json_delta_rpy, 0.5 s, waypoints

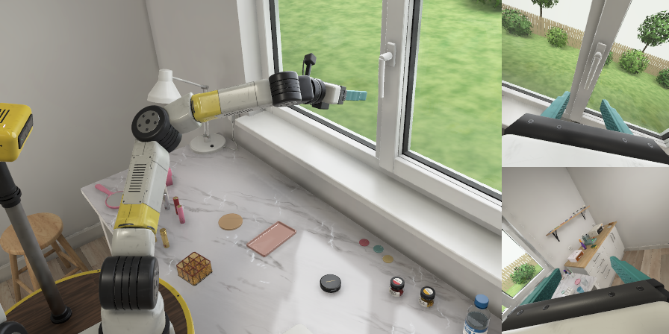R 413 -240 1336, 67 70 -23, 63 -71 -32, 110. L 30 895 1306, -8 92 -37, 99 11 7, 69. Camera 958 -18 1906, -72 44 -54, 57 82 -10

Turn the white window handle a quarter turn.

{"right": {"position": {"x": -0.2, "y": 0.4, "z": 0.1}}, "left": {"position": {"x": -7.2, "y": 46.6, "z": -8.2}, "rotation": {"roll": 4.8, "pitch": 4.3, "yaw": -5.9}, "grip": 0.60}}
